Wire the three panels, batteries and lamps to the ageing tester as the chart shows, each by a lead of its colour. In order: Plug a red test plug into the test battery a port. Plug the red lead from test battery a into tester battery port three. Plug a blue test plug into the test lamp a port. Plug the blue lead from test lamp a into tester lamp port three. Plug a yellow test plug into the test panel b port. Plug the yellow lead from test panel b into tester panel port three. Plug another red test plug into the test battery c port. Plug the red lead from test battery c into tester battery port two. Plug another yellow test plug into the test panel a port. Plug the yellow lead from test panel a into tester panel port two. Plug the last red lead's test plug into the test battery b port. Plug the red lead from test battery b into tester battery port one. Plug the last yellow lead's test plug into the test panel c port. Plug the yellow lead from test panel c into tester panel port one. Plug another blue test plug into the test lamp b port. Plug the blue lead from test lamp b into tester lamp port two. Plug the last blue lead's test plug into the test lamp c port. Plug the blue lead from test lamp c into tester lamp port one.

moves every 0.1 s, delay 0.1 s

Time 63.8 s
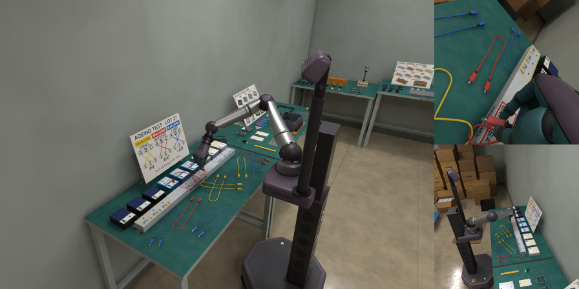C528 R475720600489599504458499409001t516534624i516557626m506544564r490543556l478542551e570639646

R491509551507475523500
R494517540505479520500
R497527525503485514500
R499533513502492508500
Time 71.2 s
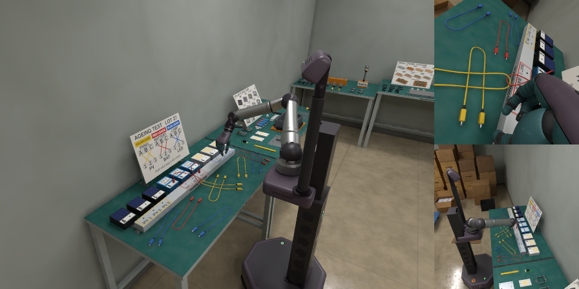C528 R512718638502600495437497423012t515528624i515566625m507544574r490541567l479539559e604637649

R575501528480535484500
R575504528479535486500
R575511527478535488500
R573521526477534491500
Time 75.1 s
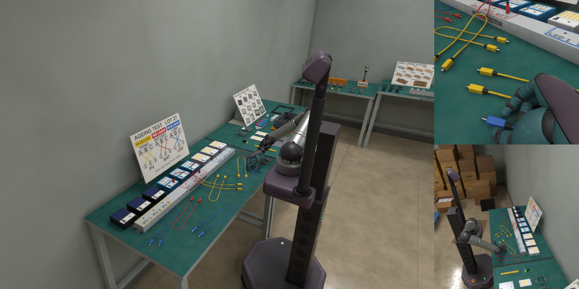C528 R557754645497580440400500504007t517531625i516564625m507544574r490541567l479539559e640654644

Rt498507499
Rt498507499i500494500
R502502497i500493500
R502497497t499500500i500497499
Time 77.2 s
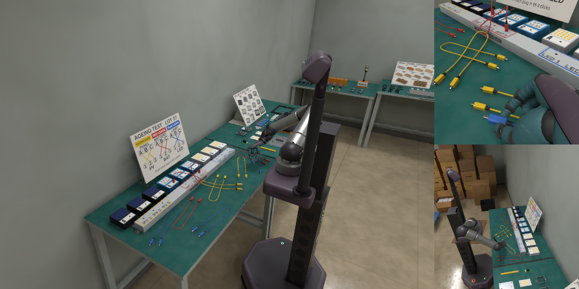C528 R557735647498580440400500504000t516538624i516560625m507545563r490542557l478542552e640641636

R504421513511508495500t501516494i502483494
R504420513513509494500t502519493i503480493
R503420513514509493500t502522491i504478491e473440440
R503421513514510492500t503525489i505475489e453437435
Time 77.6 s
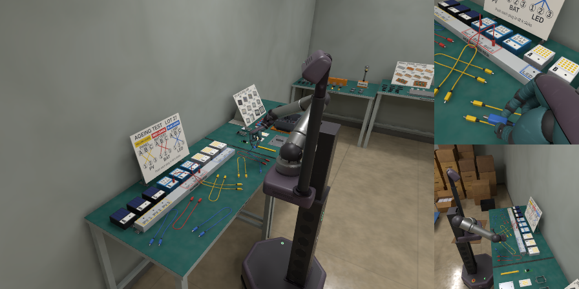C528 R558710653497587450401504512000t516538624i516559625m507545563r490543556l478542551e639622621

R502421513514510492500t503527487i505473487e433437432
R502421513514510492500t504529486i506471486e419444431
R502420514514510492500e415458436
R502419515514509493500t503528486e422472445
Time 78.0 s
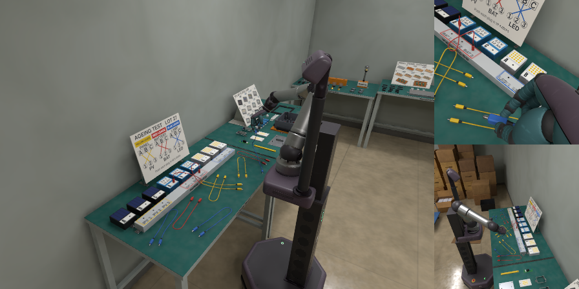C528 R559684658500594466403509524000t516539624i516559625m507545562r490543556l478542551e622602598

R502419515514508494500e438484457
R503418515511506495500e461493473
R504419515e484498492
R505419516503502498500
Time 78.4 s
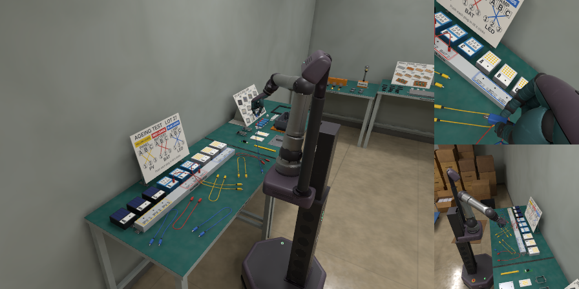C528 R560658664504598481407511535000t516539624i516559625m507545562r490543556l478542551e600595581

R505421517
R505425517
R504431515500500499500
R504444512
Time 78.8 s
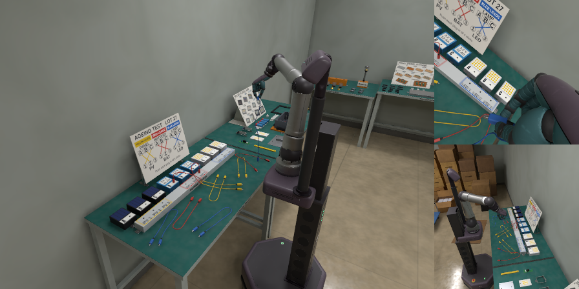C528 R561632669505599484408511537000t516539624i516559625m507545562r490543556l478542551e601595586

R503459509
R503475506
R502487503
Rt502521491i504478490l500500499
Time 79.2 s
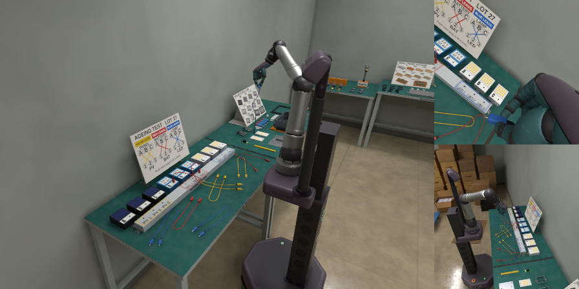C528 R561618672506599484408512537000t516539624i516559625m507545562r490543556l478542551e604597595

Rt501513496i502486495r500501499
Rt501512496
hold
Rt503513495i502487495
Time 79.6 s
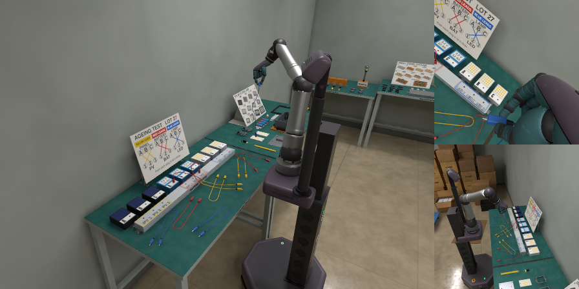C528 R562615673506598484408512537000t516538624i518559626m507545562r490543556l478542551e604597596

hold
hold
hold
hold
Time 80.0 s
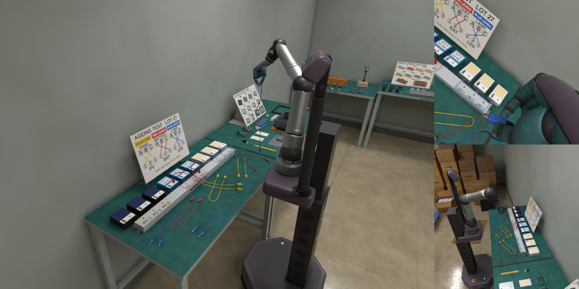C528 R561615673506598484408512537000t517538624i516559625m507545562r490544556l478542550e604597596

hold
hold
hold
hold
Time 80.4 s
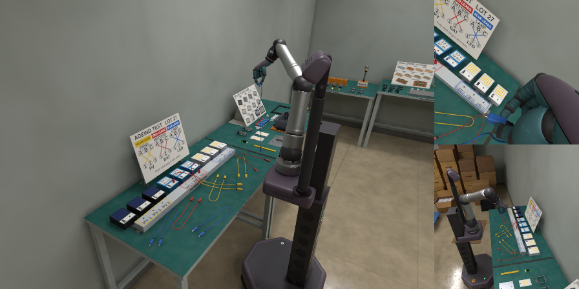C528 R561615673506598484408512537000t517538624i516559625m507545562r490544556l478542550e604597596

hold
hold
hold
hold
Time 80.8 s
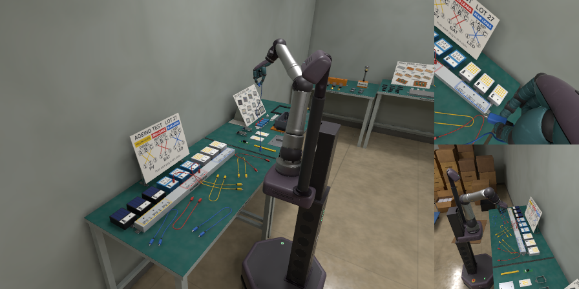C528 R561615673506598484408512537000t517538624i516559625m507545562r490544556l478542550e604597596

hold
hold
hold
hold
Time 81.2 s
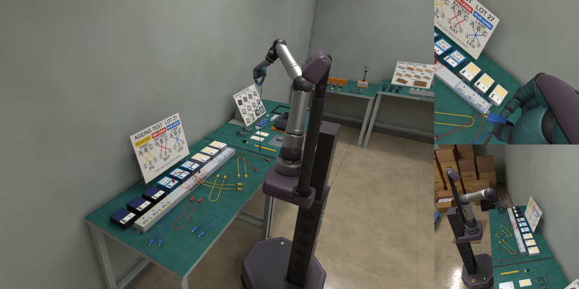C528 R561615673506598484408512537000t517538624i516559625m507545562r490544556l478542550e604597596

hold
Rt500513495
hold
hold
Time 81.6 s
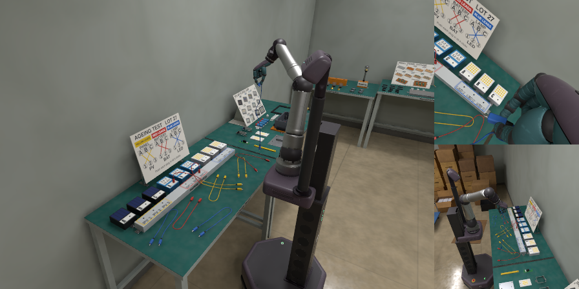C528 R561615673506598484408512537000t517538624i516559625m507545562r490544556l478542550e604597596

hold
hold
hold
hold
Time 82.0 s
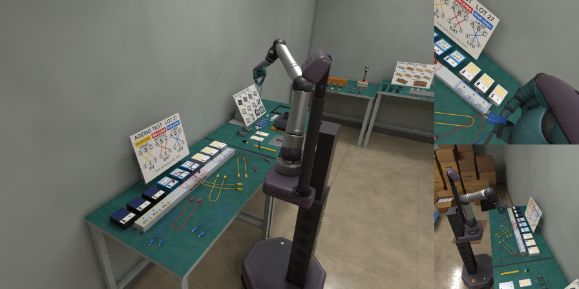C528 R561615673506598484408512537000t517538624i516559625m507545562r490544556l478542550e604597596

hold
hold
hold
hold
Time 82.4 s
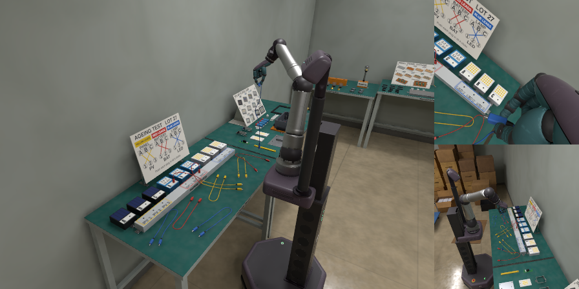C528 R561615673506598484408512537000t517538624i516559625m507545562r490544556l478542550e604597596

hold
hold
hold
hold
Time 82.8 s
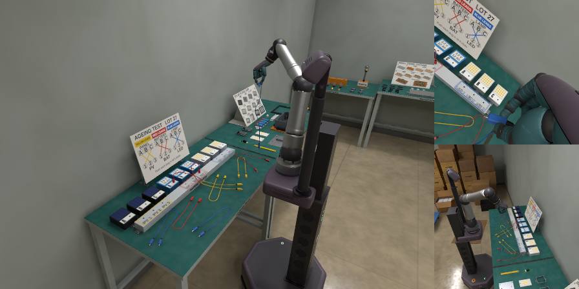C528 R561615673506598484408512537000t517538624i516559625m507545562r490544556l478542550e604597596

hold
hold
hold
hold
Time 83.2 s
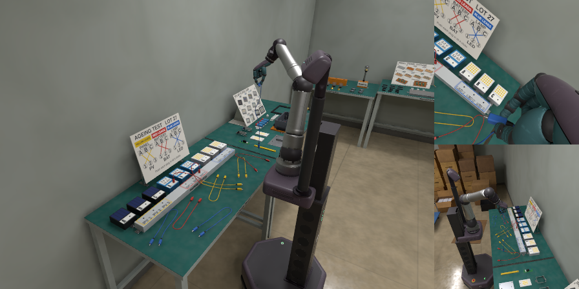C528 R561615673506598484408512537000t517538624i516559625m507545562r490544556l478542550e604597596

hold
hold
hold
hold
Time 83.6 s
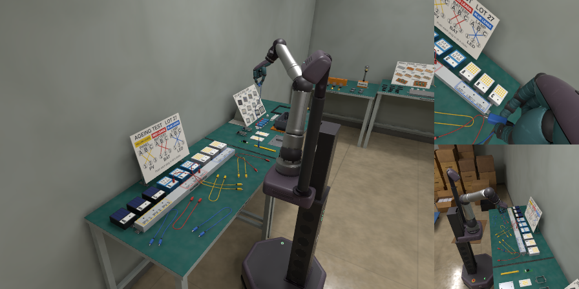C528 R561615673506598484408512537000t517538624i516559625m507545562r490544556l478542550e604597596

hold
hold
hold
hold
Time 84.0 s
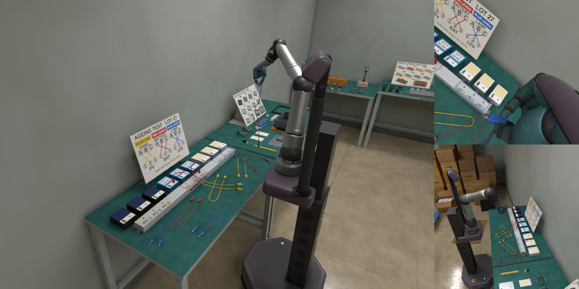C528 R561615673506598484408512537000t517538624i516559625m507545562r490544556l478542550e604597596

Rt502514495i502487496
hold
hold
hold
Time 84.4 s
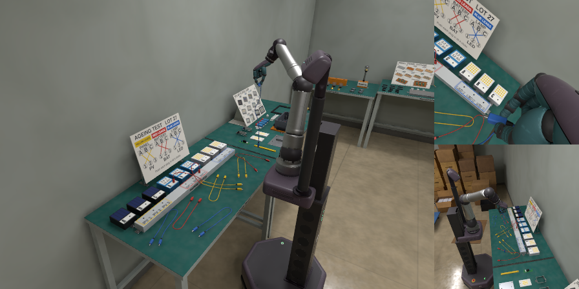C528 R561615673506598484408512537000t517538624i516560626m507545562r490544556l478542550e604597596

hold
hold
hold
hold
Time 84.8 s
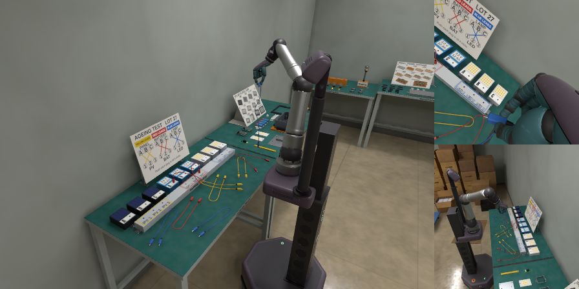C528 R561615673506598484408512537000t517538624i516560626m507545562r490544556l478542550e604597596

hold
hold
hold
hold
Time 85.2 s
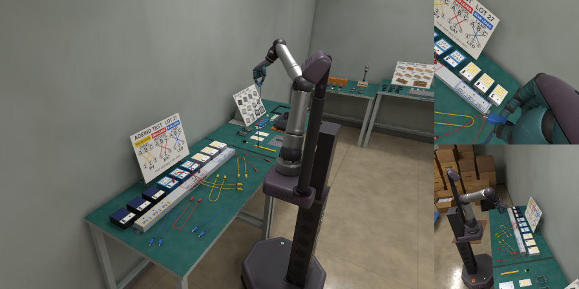C528 R561615673506598484408512537000t517538624i516560626m507545562r490544556l478542550e604597596

hold
hold
hold
hold
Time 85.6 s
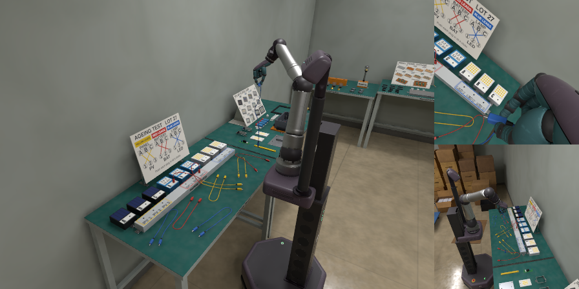C528 R561615673506598484408512537000t517538624i516560626m507545562r490544555l478542550e604597596

hold
hold
hold
hold
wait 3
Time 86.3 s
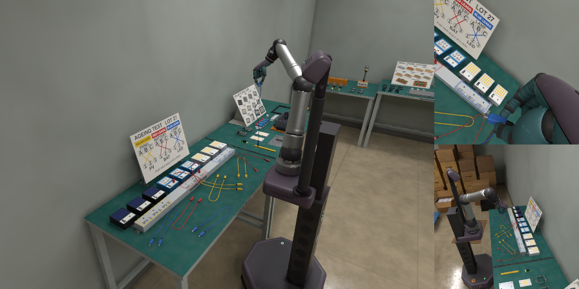C528 R561615673506598484408512537000t517538624i516560626m507545562r490544556l478542550e604597596

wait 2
R500506501500499500500
R499515503499497501500t501511496i501488496
R497531508499495503500t502510497i501490497
R495546512499492504500t501509497i501491497
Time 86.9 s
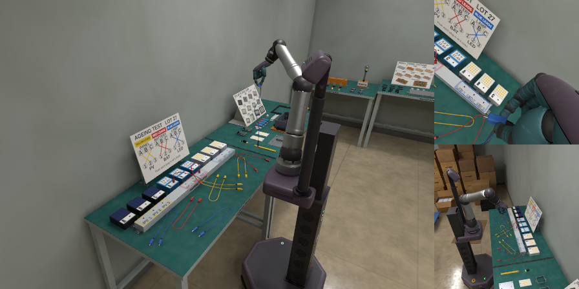C528 R561616673506598484408512537000t517538624i516560626m507545562r490544555l478542550e604598597

R492562514499491506500t501508497i501492497e511504510
R488573514498490506500i501491497
R485579511498490507500t500510497i501490497
R482581507499491507500t501511496i502488496
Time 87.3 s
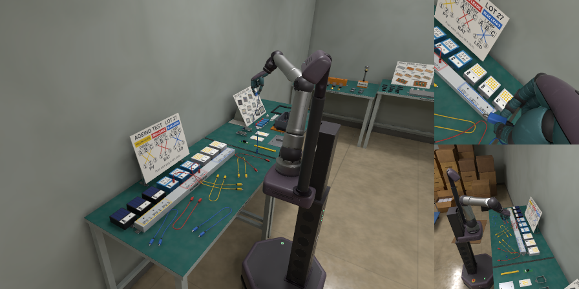C528 R558635678503598482404508527000t517538624i516560625m507545562r490544555l478542550e607599600

R478581501503494505500t501513496i502487496
R474580497507497503500t501514495i502486495
R468577494512500500500t501515494i503484494
R462574493516503497500
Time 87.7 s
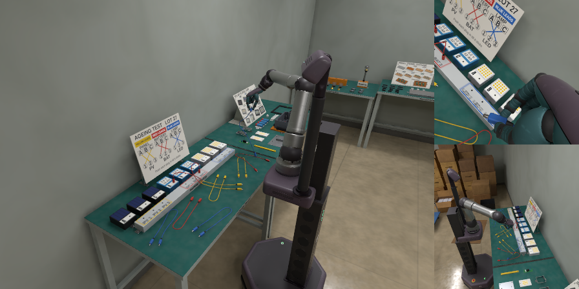C528 R552659679498598481402502519000t517538624i516560625m507545562r490544555l478542550e609601604

R454569493519505495500i503485495
R446563493521506494500
R438555493521506494500
R434548494521505494500e469502515
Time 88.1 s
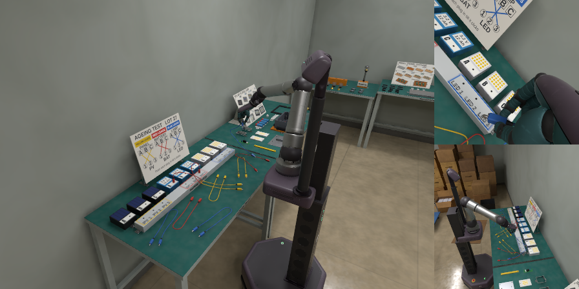C528 R537686677501600500403501523000t517539623i517560626m507545562r490544555l478542550e605600604

R437537494518505495500e463503514
R444528495516504496500e458502509
R451522495513503497500t501513495e451502502
R455520496512503497500
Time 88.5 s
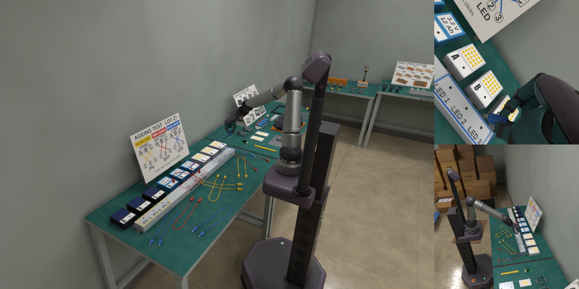C528 R520699676507598518404502528000t517539623i517560626m507545562r490544555l478542550e594601608

R458519496512503497500
R460519497511503497500
R462519497511503497500
R462521497511503497500
